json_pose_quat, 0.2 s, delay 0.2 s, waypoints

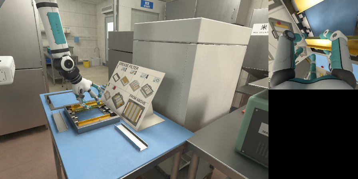R 491 -104 76, 53 8 -85, -26 96 -7, 70, tips 0 -43 147, 41 -14 147, 25 36 147, -25 34 147, -41 -13 147. Base. Camera 221 -859 408, 56 77 -32, 82 -58 4
{"arm": {"position": [0.491, -0.104, 0.076], "rotation": [0.278, -0.137, 0.951, 0.002], "gripper": 0.070, "thumb": [0.000, -0.043, 0.147], "index": [0.041, -0.014, 0.147], "middle": [0.025, 0.036, 0.147], "ring": [-0.025, 0.034, 0.147], "little": [-0.041, -0.013, 0.147]}, "base": [0.000, 0.000, 0.000]}

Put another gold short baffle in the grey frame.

{"arm": {"position": [0.492, -0.105, 0.054], "rotation": [0.281, -0.133, 0.950, 0.006], "gripper": 0.066, "thumb": [0.000, -0.043, 0.146], "index": [0.037, -0.007, 0.145], "middle": [0.026, 0.028, 0.146], "ring": [-0.025, 0.034, 0.146], "little": [-0.040, -0.013, 0.147]}, "base": [0.000, 0.000, -0.001]}
